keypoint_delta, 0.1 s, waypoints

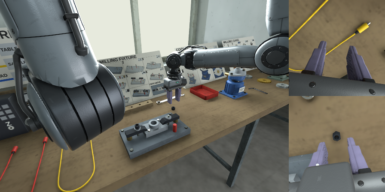R 129 352 622, 0 100 0, 91 0 42, 40. L -303 303 437, 0 100 0, 44 0 90, 40. Base. Camera 414, -3 46 89, 100 7 0

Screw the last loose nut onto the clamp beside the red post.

R501520500498500500498500500 L501500500501501500500501501 B500500500
